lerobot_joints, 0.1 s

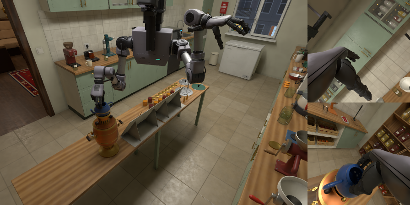R joints 7 6 134 10 -102 -1, 443 -273 465, 2 0 -100, 99 15 2, 64, tips 15 6 124, 24 85 126, 5 85 126, -12 42 56, -28 40 51. L joints 72 17 118 137 110 164, 511 433 955, 27 67 -69, -50 -51 -69, 96, tips 15 12 123, 26 -105 124, 5 -106 125, -16 -106 122, -40 -102 103. Torso joints 696. Base. Camera 1314 210 1117, -82 -12 -55, -16 99 4
{"right_j1.pos": 6.6, "right_j2.pos": 6.3, "right_j3.pos": 133.7, "right_j4.pos": 10.5, "right_j5.pos": -101.9, "right_j6.pos": -1.5, "right_grip.pos": 67, "right_thumb_x.pos": 14.5, "right_thumb_y.pos": 6.0, "right_thumb_z.pos": 124.3, "right_index_x.pos": 24.0, "right_index_y.pos": 85.2, "right_index_z.pos": 125.8, "right_middle_x.pos": 5.0, "right_middle_y.pos": 85.3, "right_middle_z.pos": 125.6, "right_ring_x.pos": -11.7, "right_ring_y.pos": 42.5, "right_ring_z.pos": 56.0, "right_little_x.pos": -27.7, "right_little_y.pos": 39.9, "right_little_z.pos": 50.5, "left_j1.pos": 72.5, "left_j2.pos": 17.2, "left_j3.pos": 118.2, "left_j4.pos": 136.6, "left_j5.pos": 109.6, "left_j6.pos": 164.4, "left_grip.pos": 100, "left_thumb_x.pos": 15.0, "left_thumb_y.pos": 12.0, "left_thumb_z.pos": 123.1, "left_index_x.pos": 25.9, "left_index_y.pos": -105.4, "left_index_z.pos": 124.4, "left_middle_x.pos": 5.0, "left_middle_y.pos": -106.2, "left_middle_z.pos": 125.3, "left_ring_x.pos": -16.1, "left_ring_y.pos": -106.3, "left_ring_z.pos": 121.7, "left_little_x.pos": -39.7, "left_little_y.pos": -102.0, "left_little_z.pos": 103.2, "t1.pos": 696.2, "forward.pos": 0.0, "left.pos": 0.0, "turn_left.pos": 0.0}

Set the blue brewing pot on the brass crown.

{"right_j1.pos": 6.5, "right_j2.pos": 6.3, "right_j3.pos": 133.7, "right_j4.pos": 10.5, "right_j5.pos": -101.8, "right_j6.pos": -1.5, "right_grip.pos": 68, "right_thumb_x.pos": 14.6, "right_thumb_y.pos": 5.1, "right_thumb_z.pos": 124.3, "right_index_x.pos": 23.9, "right_index_y.pos": 85.9, "right_index_z.pos": 125.7, "right_middle_x.pos": 5.0, "right_middle_y.pos": 86.0, "right_middle_z.pos": 125.4, "right_ring_x.pos": -11.6, "right_ring_y.pos": 42.5, "right_ring_z.pos": 55.9, "right_little_x.pos": -27.4, "right_little_y.pos": 39.6, "right_little_z.pos": 50.7, "left_j1.pos": 72.5, "left_j2.pos": 17.2, "left_j3.pos": 118.2, "left_j4.pos": 136.6, "left_j5.pos": 109.6, "left_j6.pos": 164.4, "left_grip.pos": 100, "left_thumb_x.pos": 15.0, "left_thumb_y.pos": 12.0, "left_thumb_z.pos": 123.1, "left_index_x.pos": 25.9, "left_index_y.pos": -105.4, "left_index_z.pos": 124.4, "left_middle_x.pos": 5.0, "left_middle_y.pos": -106.2, "left_middle_z.pos": 125.3, "left_ring_x.pos": -16.1, "left_ring_y.pos": -106.3, "left_ring_z.pos": 121.7, "left_little_x.pos": -39.7, "left_little_y.pos": -102.0, "left_little_z.pos": 103.2, "t1.pos": 696.2, "forward.pos": 0.2, "left.pos": -0.1, "turn_left.pos": 0.0}
